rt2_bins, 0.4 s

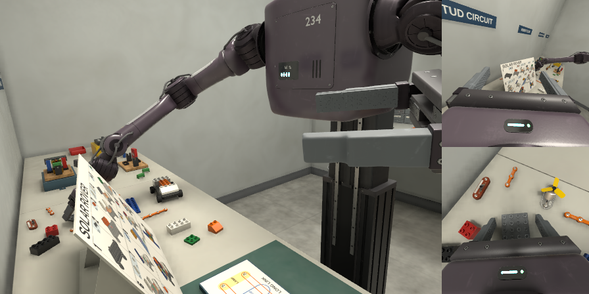R 579 -555 826, 39 -54 -74, -81 -58 0, 86. L 415 275 1189, 55 -83 -7, -81 -56 16, 110. Base. Camera 625 431 1233, -52 -82 -25, -84 55 -6

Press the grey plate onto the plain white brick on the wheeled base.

0 128 129 119 128 128 128 55 128 129 128 128 128 128 0 128 128 128
